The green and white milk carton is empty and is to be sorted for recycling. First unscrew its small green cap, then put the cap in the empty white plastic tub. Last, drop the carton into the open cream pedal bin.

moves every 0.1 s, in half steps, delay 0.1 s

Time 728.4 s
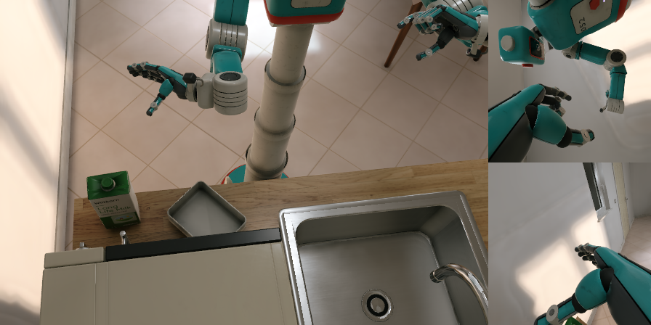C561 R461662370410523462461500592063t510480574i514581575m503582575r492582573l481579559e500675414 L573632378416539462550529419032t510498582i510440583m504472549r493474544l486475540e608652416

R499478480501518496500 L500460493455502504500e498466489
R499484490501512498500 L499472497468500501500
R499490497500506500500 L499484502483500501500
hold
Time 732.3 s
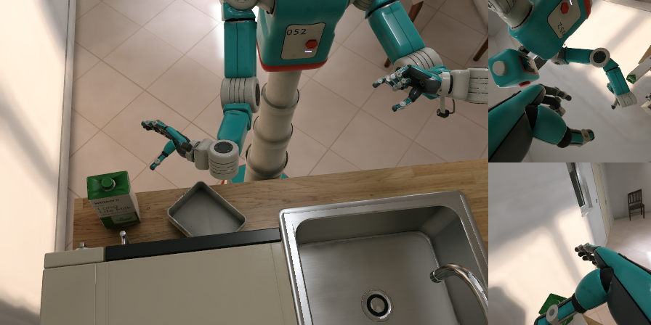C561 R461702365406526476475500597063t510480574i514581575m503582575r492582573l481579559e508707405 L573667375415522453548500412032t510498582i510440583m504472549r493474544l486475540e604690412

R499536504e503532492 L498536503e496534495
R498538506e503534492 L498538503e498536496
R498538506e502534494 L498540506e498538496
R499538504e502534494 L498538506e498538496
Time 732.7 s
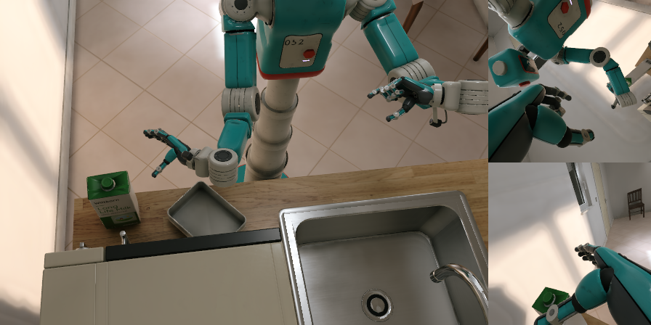C561 R461710365406526476475500597063t510480574i514581575m503582575r492582573l481579559e509715404 L573675375415522453548500413032t510498582i510440583m504472549r493474544l486475540e604698412

R499538504e503534492 L499538504e498538496
R501540506e504536493 L499542504e498540496
R501540506e502536494 L499542504e498540496
R499538504e502534494 L499538504e498538496
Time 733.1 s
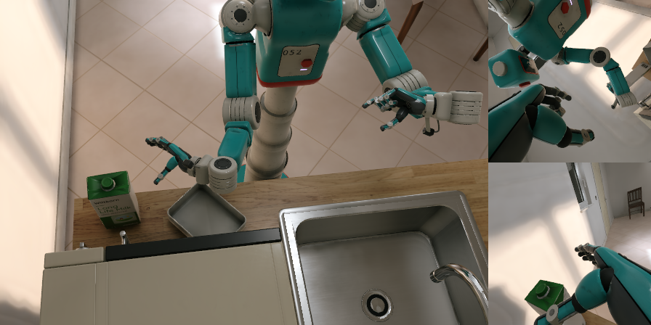C561 R461719365406526476475500597063t510480574i514581575m503582575r492582573l481579559e510724404 L573684375415522453548500412032t510498582i510440583m504472549r493474544l486475540e604707411

R499538504e502534494 L499538504e498538496
R499536504e503534492 L498538503e498536496
R499538504e502534494 L498538503e496538495
R499538504e502534494 L499538504e496538495
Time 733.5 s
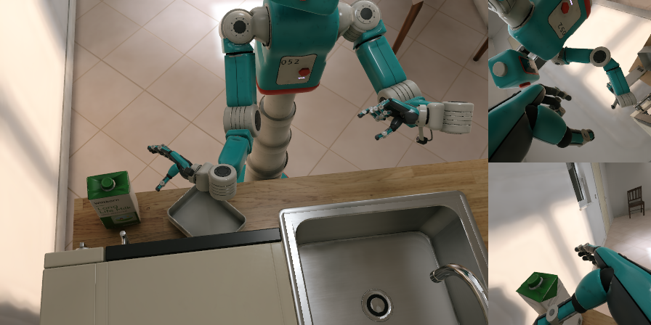C561 R461727365406526476475500597063t510480574i514581575m503582575r492582573l481579559e511732404 L573692375415522453548500412032t510498582i510440583m504472549r493474544l486475540e603716411

R499538504e502534494 L499536504e498538496
R499538504e504534493 L499538504e498538496
R499536504e504534493 L499538504e498538496
R499538504e503536492 L498538503e498538496
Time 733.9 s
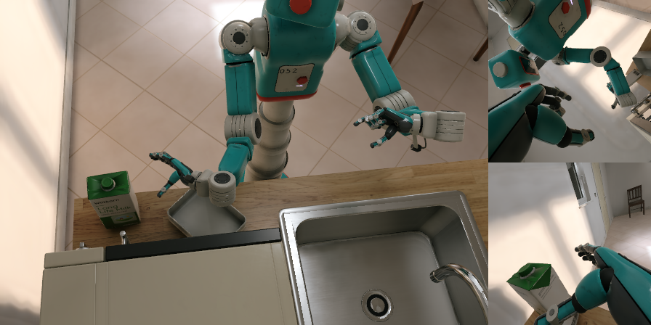C561 R461735365406526476475500597063t510480574i514581575m503582575r492582573l481579559e512741404 L573700375415522453548500412032t510498582i510440583m504472549r493474544l486475540e603725410

R499538504e503536492 L497538505e499540494
R499538504e504536493 L498538506e499540494
R499534504e504534493 L499534504e497536493
R499528504e504532491 L499528504e498530492
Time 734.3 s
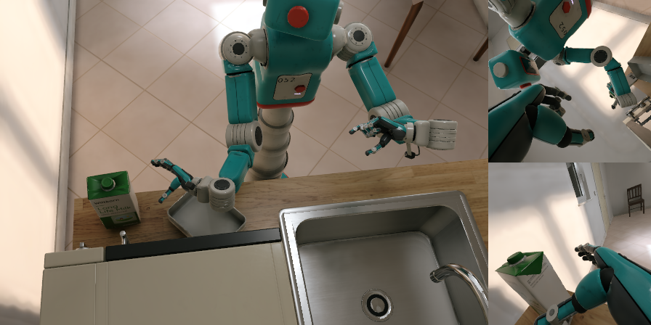C561 R461743365406526476475500597063t510480574i514581575m503582575r492582573l481579559e513749403 L573709375415523453548500412032t510498582i510440583m504472549r493474544l486475540e603734410

R499520504e503522492 L499520504e497522493
R501512506500502500500e504510493 L499512504e498512496
hold
hold
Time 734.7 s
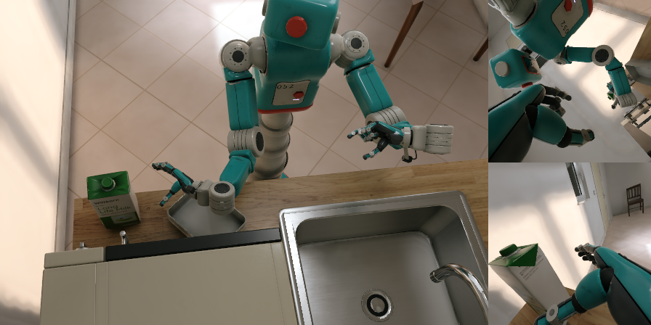C561 R461747366406526477476500597063t510480574i514581575m503582575r492582573l481579559e515755402 L573712375415522453548500412032t510498582i510440583m504472549r493474544l486475540e602739409

hold
hold
R476502501
R452502497e459494490
R436502496e447488487
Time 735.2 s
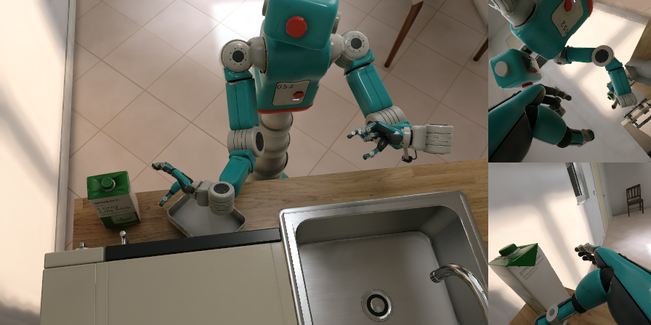C561 R459747365406526477476500597063t510480574i514581575m503582575r492582573l481579559e514755402 L573712375415522453548500412032t510498582i510440583m504472549r493474544l486475540e602739409

R433502497
R438502496499500497500
R448500495
R460500495
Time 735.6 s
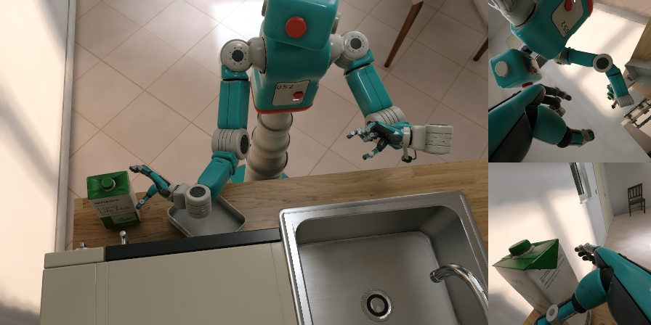C561 R446748364406526477476500597063t510480574i514581575m503582575r492582573l481579559e504752400 L573712375415523453548500412032t510498582i510440583m504472549r493474544l486475540e602739409

R472498499
R487498501
hold
hold
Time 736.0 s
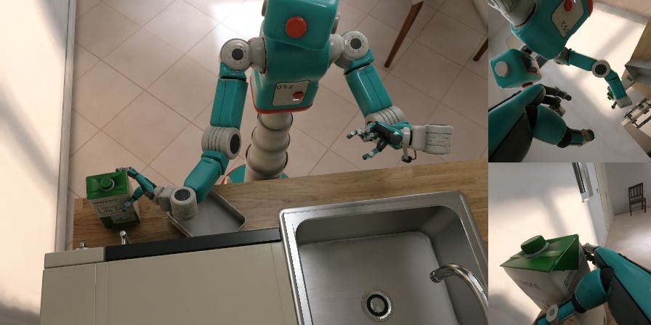C561 R440748362406527477476500597063t510480574i514581575m503582575r492582573l481579559e499748398 L573712375415523453548500412032t510498582i510440583m504472549r493474544l486475540e602739409

Rt500502502i500496503m500495503r500494504l501497503
Rt500505503
Ri500495503m500495503r500494504l500496504 L499500504
Ri500494503m500496503r500494503l500496504
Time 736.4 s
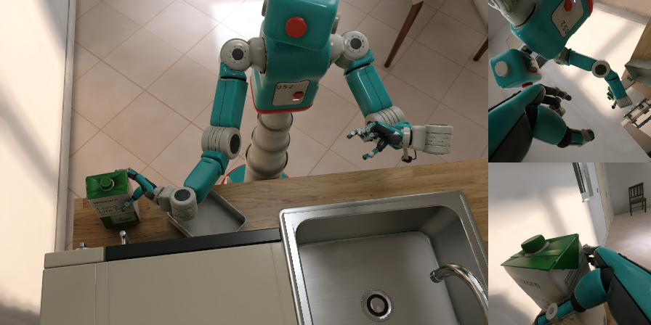C561 R440748362406527477476500597063t510483576i514578577m503578578r492577577l482576562e499748398 L573712375415523453548500412032t510498582i510440583m504472549r493474544l486475540e602739409

Rt500502501i500495503m500496503r500494503l500496503
Rm500496503r500494502l500495504
Rt500502501i500496502m500495502r500495501l500493504
Rt500503502i500495503m500494502r500496501l500495503
